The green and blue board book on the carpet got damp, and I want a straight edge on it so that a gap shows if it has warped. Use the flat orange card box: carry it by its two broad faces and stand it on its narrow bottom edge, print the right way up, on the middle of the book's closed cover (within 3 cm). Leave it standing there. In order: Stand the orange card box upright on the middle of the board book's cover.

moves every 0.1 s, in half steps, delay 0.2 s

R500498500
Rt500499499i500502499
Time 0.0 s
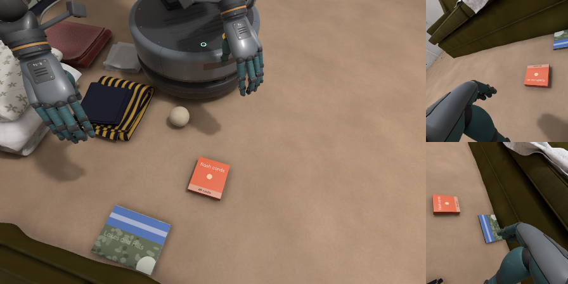C561 R431605323500600500544500410096t515488623i521606624m504606625r487607622l472604602e398564406 L519608357500600500456500590096t515512623i521394624m504394625r487393622l472396602e530596432

Rt500492497i500509496m500505498r500503499
Rt499485492i500515491m500514492r500509495l499505497
Rt501480487i500521485m500516489r500515490l499511492
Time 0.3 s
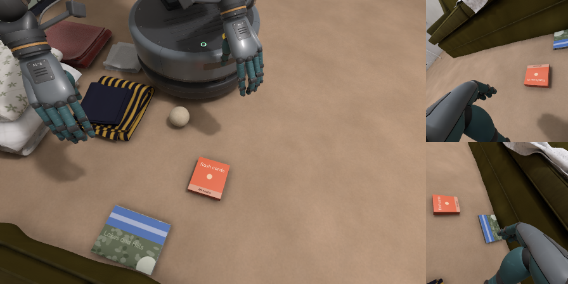C561 R431605323500600500544500410096t515488623i521606624m504606625r487607622l472604602e398564406 L519608357500600500456500590096t515512623i521394624m504394625r487393622l472396602e530596432

Rt501483487i500515488m500515488r500517488l498517485
Rt499491492i500510491r500511491l499513488
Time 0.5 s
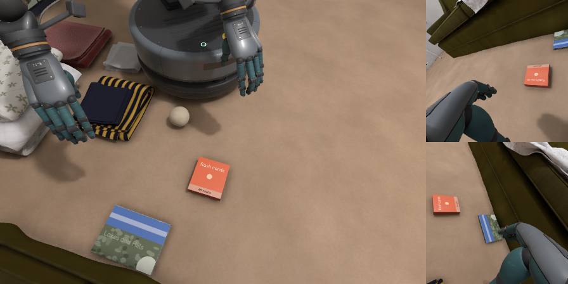C561 R431605323500600500544500410096t515480620i521613621m504612623r487610620l472606602e398564406 L519608357500600500456500590096t515512623i521394624m504394625r487393622l472396602e530596432

Rt500496496m500508494r500507494
Rt500499497r500505495l499504495
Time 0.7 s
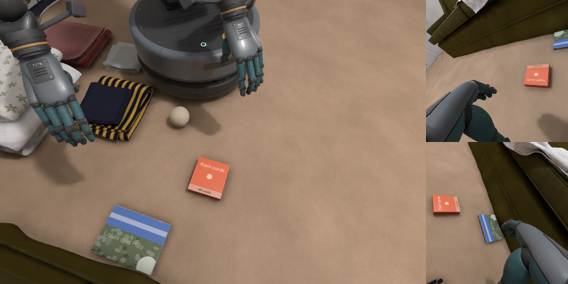C561 R431605323500600500544500410096t516469612i521625611m504623614r487622612l471615594e398564406 L519608357500600500456500590096t515512623i521394624m504394625r487393622l472396602e530596432

Rt500501500i500499501m500501500r500502499l500501498
R510502501496492502500t500505505i500495505m500494505r500496504l501497504 L513498493e519500488
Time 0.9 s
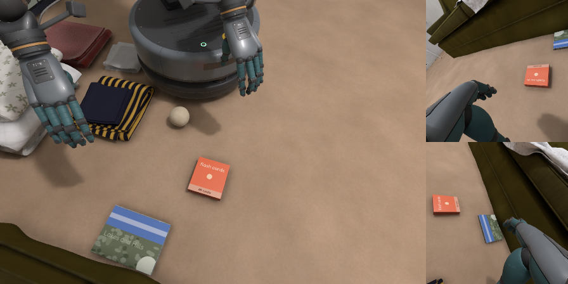C561 R431605323500600500544500410096t515464608i521629608m504628610r487627608l470622588e398564406 L519608357500600500456500590096t515512623i521394624m504394625r487393622l472396602e530596432

R526508498493480507500t500504505r500496504l501497503 L536498477e548500472
R548516494491474509500t500505504i500494504m500494504r500495504 L562498473e572498468
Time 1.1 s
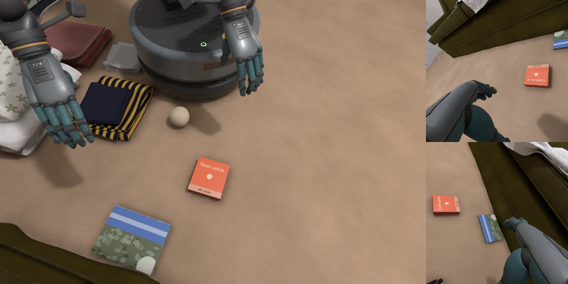C561 R431605323500600500544500410096t515464607i521629608m504630609r487629605l470622587e398564406 L519608357500600500456500590096t515512623i521394624m504394625r487393622l472396602e530596432

R567522490491472507500t500502501i500498501m500499500 L581498479e573496482
R579524489491474507500t500506503i500495502m500498500 L593496486e568494498
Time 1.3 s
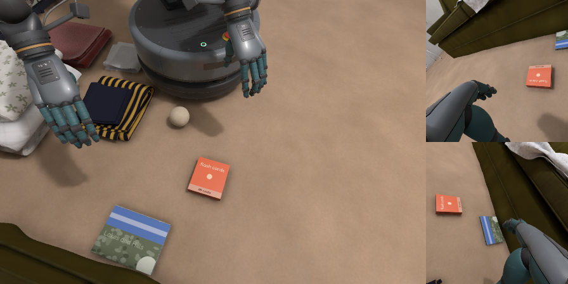C561 R433606323498600498550499414096t515468611i521625612m504625613r487626609l471619590e398564405 L522608355500600500456500590096t515512623i521394624m504394625r487393622l472396602e534596429

R585526489491478507500t500499500i500499501m500499501 L598496492e585488503
R589528487492480505500t500501501i500499501m500499501 L600496498e591484511
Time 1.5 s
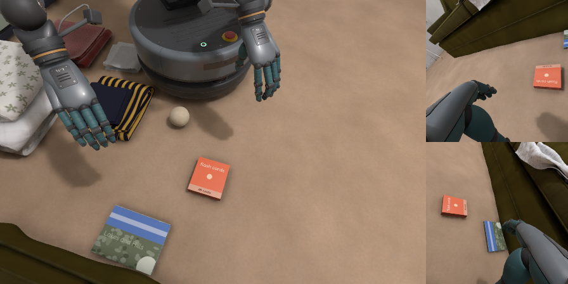C561 R440609322495600494559498420096t515470612i521623613m504623614r487624611l471619590e398564402 L531608353500600500456500590096t515512623i521394624m504394625r487393622l472396602e543595427

R589530487492480505500t500508504i500495502m500497501 L602496502e576484518
R589530487492480505500t500501500i500499500m500499500 L601496504
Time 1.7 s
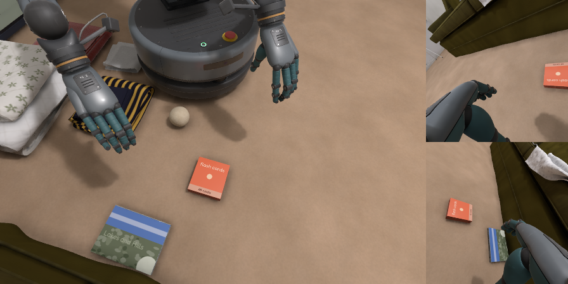C561 R449612320493599490566497425096t515472614i521621614m504622614r487623611l471619590e399566396 L542608352500600500456500590096t515512623i521394624m504394625r487393622l472396602e552594427

R589530489494480504500i500502499m500501500e551546456 L601496506
R589530489494482504500t500495497e559550461 L597498506
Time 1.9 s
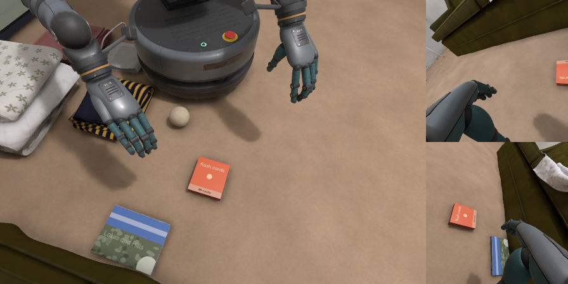C561 R459615318492599487572497431096t515473615i521620615m504622615r487623611l471619590e401569390 L553607352500600500456500590096t515512623i521394624m504394625r487393622l472396602e560592429

R591532489492482505500e563548465 L593498508
R589532489492480505500e563542467 L583498509
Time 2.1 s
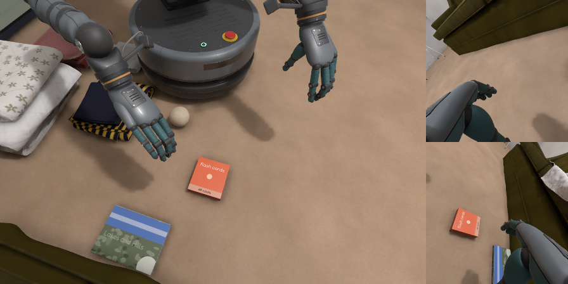C561 R469619317491598484577497436096t515474615i521620614m504621615r487623611l471619590e407574384 L564607352500600500456500590096t515512623i521394624m504394625r487393622l472396602e566590432

R587530489492478505500e566536469 L571496508
R583526489492478505500 L549498506
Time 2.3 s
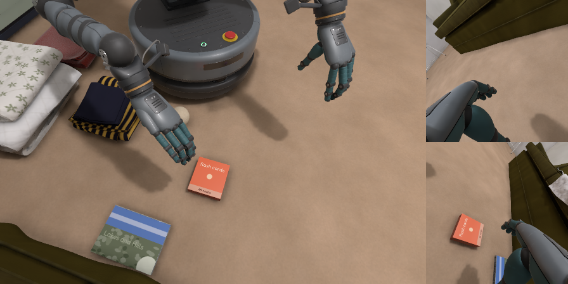C561 R479622315490598481581497442096t515471613i521621614m504622615r487623611l471619590e414579380 L574607353500600500456500590096t515512623i521394624m504394625r487393622l472396602e571588434

R575524490490476505500
R561522491490474505500
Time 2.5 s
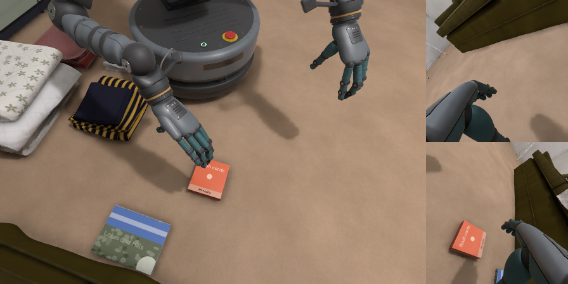C561 R486625314489597479585498447096t515471613i521621614m504622615r487623611l471619590e421583377 L581607354500600500456500590096t515512623i521394624m504394625r487393622l472396602e574587436

R546516494491472507500
R528508498492478505500
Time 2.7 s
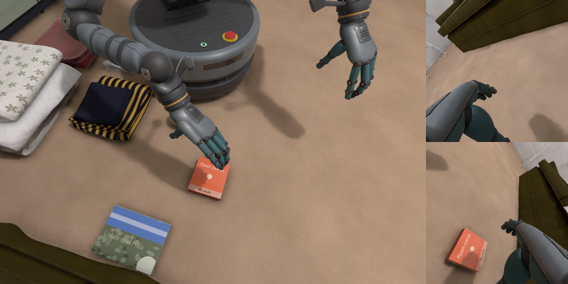C561 R497629313489596474590498457096t515471613i521621614m504622615r487623611l471619590e427585373 L585606354500600500456500590096t515512623i521394624m504394625r487393622l472396602e575586437

hold
L500498500
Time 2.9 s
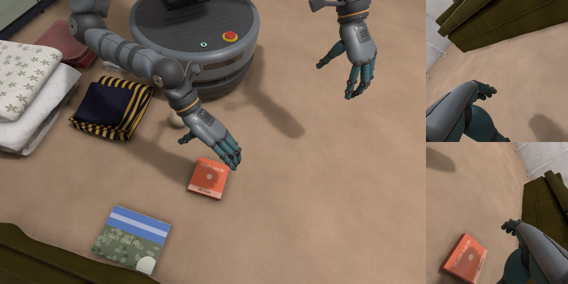C561 R503631312489594469594500467096t515471613i521621614m504622615r487623611l471619590e431585371 L585606354500600500456500590096t515512623i521394624m504394625r487393622l472396602e575586437

R500500500
R500500500
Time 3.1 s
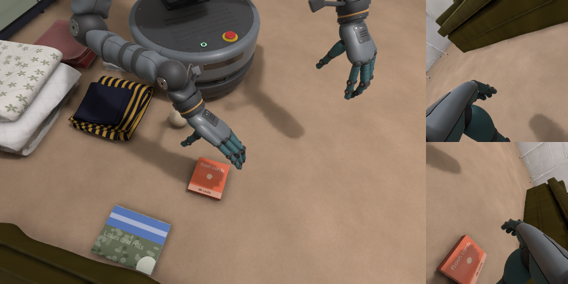C561 R504631311490594467596500471096t515471613i521621614m504622615r487623611l471619590e431585370 L585606354500600500456500590096t515512623i521394624m504394625r487393622l472396602e575586437

hold
R500504500 L500504500
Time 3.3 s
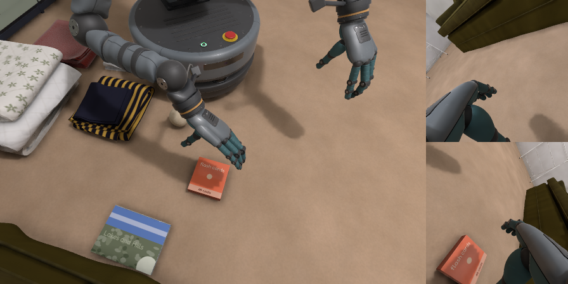C561 R504631311490594467596500471096t515471613i521621614m504622615r487623611l471619590e431585370 L585606354500600500456500590096t515512623i521394624m504394625r487393622l472396602e575586437

R500516500e502518500 L500518500e500518500
R500534502e502536500 L500534502e500536500
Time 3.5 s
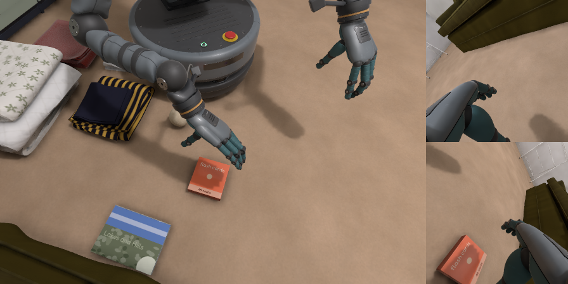C561 R504631311490594467596500471096t515471613i521621614m504622615r487623611l471619590e431585370 L585606354500600500456500590096t515512623i521394624m504394625r487393622l472396602e575586437

R498546502e500544502 L500546502e498544502
R500548500e502542502 L500550500e498542504
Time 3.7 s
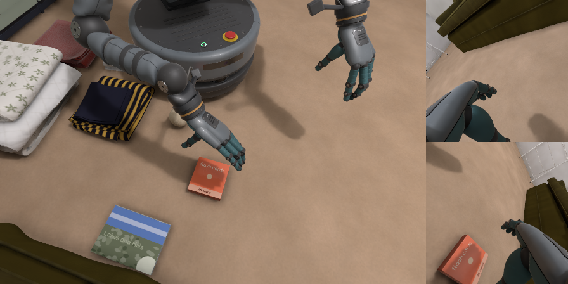C561 R504634311490594467596500471096t515471613i521621614m504622615r487623611l471619590e432587370 L585609354500600500456500590096t515512623i521394624m504394625r487393622l472396602e575587437

R500544500e502540500 L498546500e498542502
R500540500e502540500 L500540502e500540500
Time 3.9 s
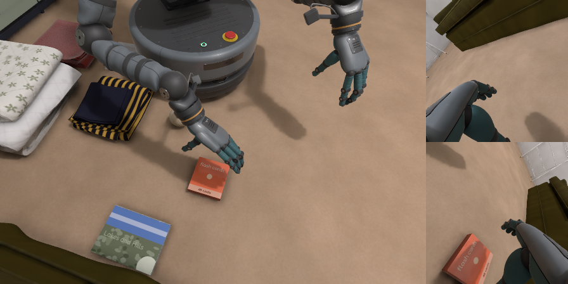C561 R504638312490594467596500471096t515471613i521621614m504622615r487623611l471619590e432592370 L585613354500600500456500590096t515512623i521394624m504394625r487393622l472396602e575592437

R500536500e500540500 L500536500e500540500
R500536500e500540498 L500536500e500540498
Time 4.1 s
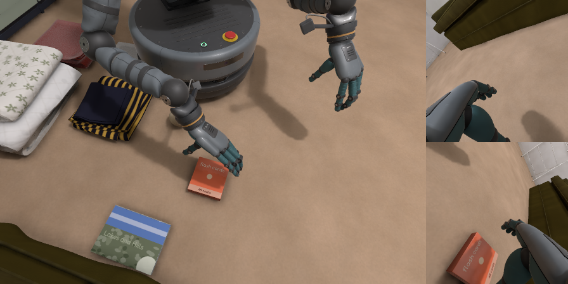C561 R504645312490594467596500471096t515471613i521621614m504622615r487623611l471619590e432596370 L585620354500600500456500590096t515512623i521394624m504394625r487393622l472396602e575597438

R500528500e500538496 L500528500e504538496
R500512500e500524496 L500512500e504524496
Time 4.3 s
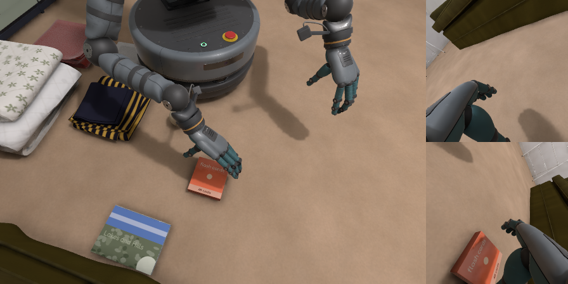C561 R504649312490594467596500470096t515471613i521621614m504622615r487623611l471619590e432601370 L585624354500600500456500590096t515512623i521394624m504394625r487393622l472396602e575601438

hold
hold
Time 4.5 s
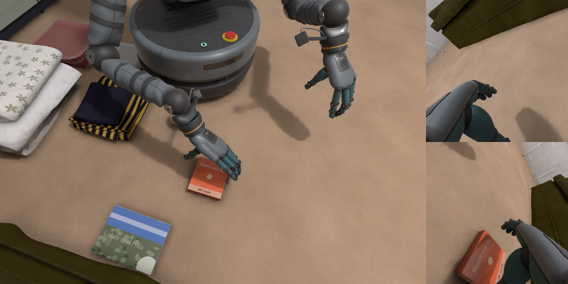C561 R504652312490594467596500470096t515471613i521621614m504622615r487623611l471619590e432605370 L585627354500600500456500590096t515512623i521394624m504394625r487393622l472396602e575605437

hold
hold
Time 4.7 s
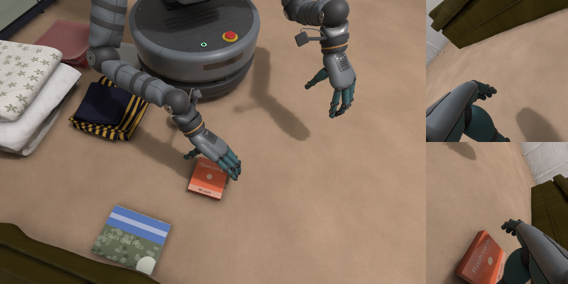C561 R504651311490594467596500470096t515471613i521621614m504622615r487623611l471619590e431606370 L585627354500600500456500590096t515512623i521394624m504394625r487393622l472396602e575606437

R498526500i500499501m500498502r500498502
R498548500500500502500t500505504i500496503m500495504r500495504l501495505
R498550500t500510506r500495504l501492507
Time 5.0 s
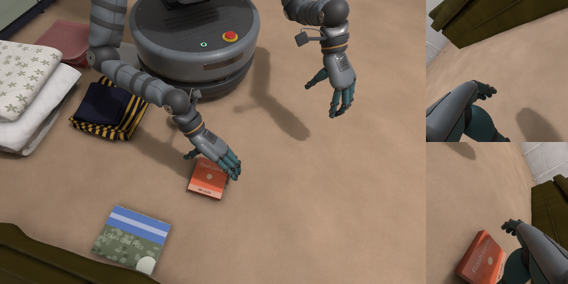C561 R504651311490594467596500470096t515471613i521621614m504622615r487623611l471619590e432606370 L585627354500600500456500590096t515512623i521394624m504394625r487393622l472396602e575606437

R500536500498500500500i500496503m500495503r500494504l501497503
R500520500i500496503m500495503r500495503l500496503
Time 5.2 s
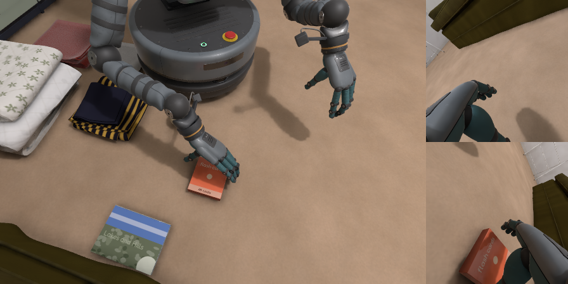C561 R504657311490594468596500470096t515472614i521620615m504620617r487621613l471618591e432607371 L585627354500600500456500590096t515512623i521394624m504394625r487393622l472396602e575606437

Rt500498499i500496503
R500500500t500498499i500496502
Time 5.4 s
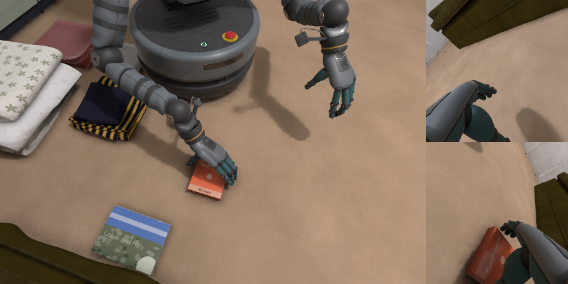C561 R504661311489594467596501470096t515479618i521618617m504617619r487618616l472613596e433607371 L585627354500600500456500590096t515512623i521394624m504394625r487393622l472396602e575606437

Rt500500501i500499500m500501500
Rt500503501i500497501m500498500r500494503l500496503
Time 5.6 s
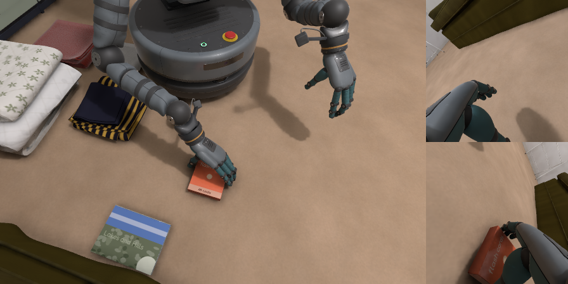C561 R504662311489594467596500470096t515480619i521615619m504614621r488614617l472611597e433607372 L585627354500600500456500590096t515512623i521394624m504394625r487393622l472396602e575606437

Rt500503502i500497502m500495503r500495503l500495504
Rt500506503i500498502r500495503l500495504
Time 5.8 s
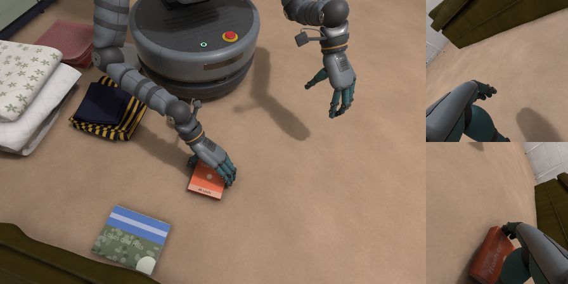C561 R504662311490594467596500470096t515479618i521613620m504614621r488614617l472610598e433608372 L585627354500600500456500590096t515512623i521394624m504394625r487393622l472396602e575606437

Rt500504503i500498502m500496503r500496502l500495503
Rt500505503i500496503m500495502r500495501l500496503
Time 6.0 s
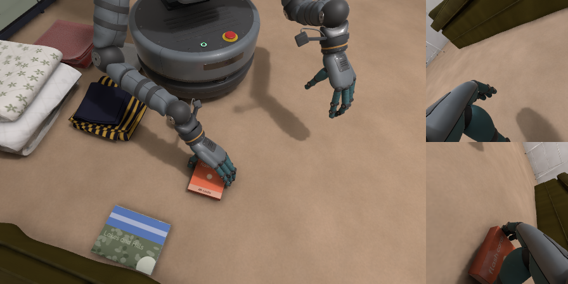C561 R504662311490594467596500470096t515481619i521611620m504612622r488610620l472608600e433608372 L585627354500600500456500590096t515512623i521394624m504394625r487393622l472396602e575606437

Rt500505502i500499500m500495501r500495500
Rt500503501m500495501r500495500
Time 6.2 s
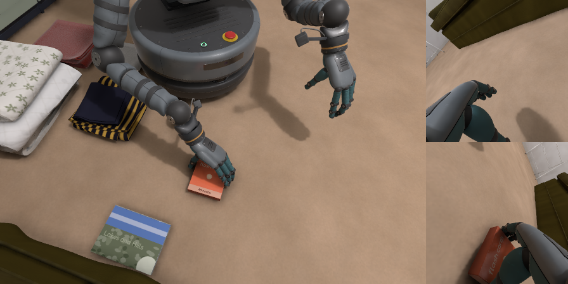C561 R504662311490594467596500470096t515484621i521611621m504609624r488608621l472604602e433608372 L585627354500600500456500590096t515512623i521394624m504394625r487393622l472396602e575606437

Rt500501500m500494500r500498500l500496502
Rt500502500m500499500l500501500
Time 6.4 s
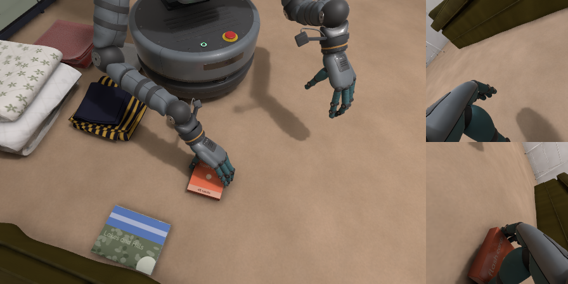C561 R504662311490594467596500470096t515486622i521610622m504605625r488604621l472602604e433608372 L585627354500600500456500590096t515512623i521394624m504394625r487393622l472396602e575606437

Rt500510503i500496502m500499501r500497501
Rt500518504i500492503m500497501r500497501
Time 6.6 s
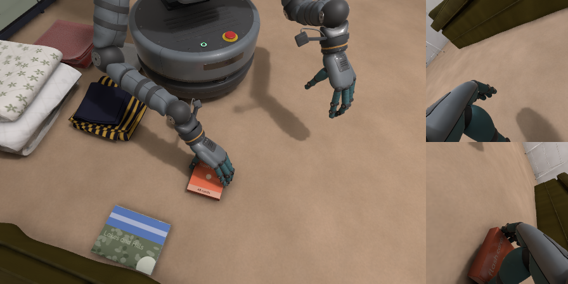C561 R504662311490594467596500470096t515486622i521610622m504604625r488603621l472599605e433607372 L585627354500600500456500590096t515512623i521394624m504394625r487393622l472396602e575606437

Rt500521504i500490503m500494500r500496501
Rm500493500
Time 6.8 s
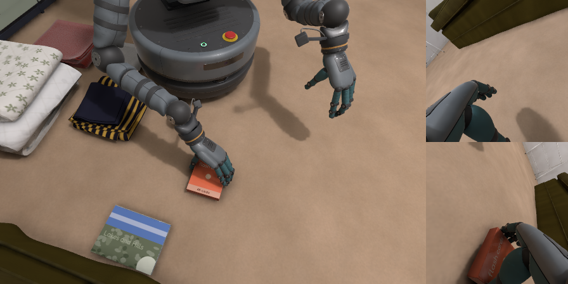C561 R504662311489594467596500470096t515488623i521609622m504604625r487603621l472600605e433607372 L585627354500600500456500590096t515512623i521394624m504394625r487393622l472396602e575606437

Rt500521504i500489504m500490500l500498501
Ri500490504
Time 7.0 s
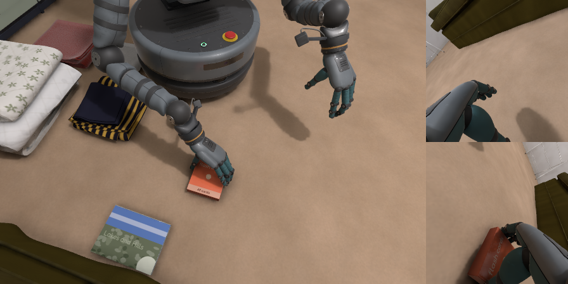C561 R504662311489594467595500470096t515491624i521606623m504603625r487603621l472601604e433607372 L585627354500600500456500590096t515512623i521394624m504394625r487393622l472396602e575606437

hold
Rm500492501
R498500502502502500500
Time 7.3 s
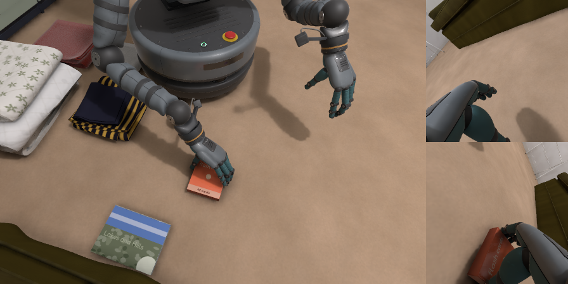C561 R504662311489594467596500470096t515490624i521608623m504602625r487603622l472600605e433607372 L585627354500600500456500590096t515512623i521394624m504394625r487393622l472396602e575606437

R493492509512508495500
R485484517521516490500
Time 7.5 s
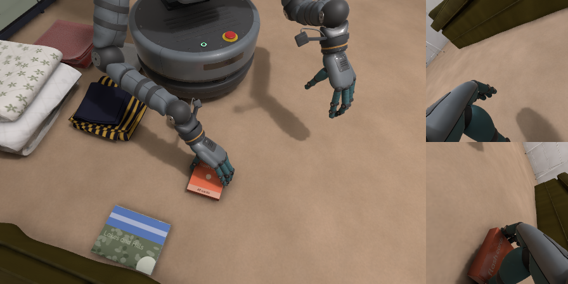C561 R504662311489594467595500470096t515489623i521608623m504602625r487602622l472599605e433607372 L585627354500600500456500590096t515512623i521394624m504394625r487393622l472396602e575606437

R481478518525520490500
R481476516525520490500
